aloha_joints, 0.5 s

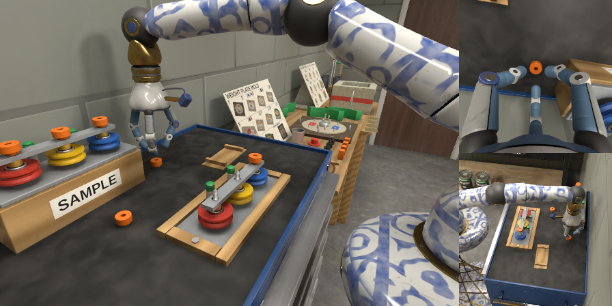R joints 16 59 44 51 -37 81 -52, 672 14 55, 0 0 -100, 35 94 0, 35, tips 0 -25 146, 22 13 146, -22 14 146. Torso joints 574. Base. Camera 236 433 295, 44 -80 -41, -87 -49 1
[0.284, 1.022, 0.770, 0.897, -0.645, 1.418, -0.910, 0.25, 0.000, -0.025, 0.146, 0.022, 0.013, 0.146, -0.022, 0.014, 0.146, 0.574, 0.000, 0.000, 0.000]

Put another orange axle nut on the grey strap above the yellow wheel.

[0.304, 1.053, 0.796, 0.939, -0.686, 1.372, -0.882, 0.27, 0.000, -0.027, 0.146, 0.024, 0.014, 0.146, -0.024, 0.014, 0.146, 0.574, 0.000, 0.000, 0.000]
